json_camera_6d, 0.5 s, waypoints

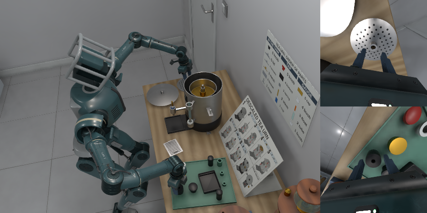R 93 401 1539, 12 69 72, 50 -67 56, 57. L 188 -191 2080, 26 73 63, 52 -66 55, 44. Base. Camera 1432, -11 -69 -71
{"right": {"position": [0.093, 0.401, 1.539], "rotation": [-0.860, -0.289, 0.421, 0.497, -0.665, 0.557], "gripper": 0.057}, "left": {"position": [0.188, -0.191, 2.080], "rotation": [-0.815, -0.183, 0.550, 0.516, -0.660, 0.546], "gripper": 0.044}, "base": [0.000, 0.000, 0.000]}

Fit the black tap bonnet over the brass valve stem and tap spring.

{"right": {"position": [0.095, 0.413, 1.550], "rotation": [-0.859, -0.289, 0.422, 0.497, -0.665, 0.557], "gripper": 0.057}, "left": {"position": [0.188, -0.191, 2.080], "rotation": [-0.815, -0.183, 0.550, 0.516, -0.660, 0.546], "gripper": 0.044}, "base": [0.000, 0.000, 0.000]}
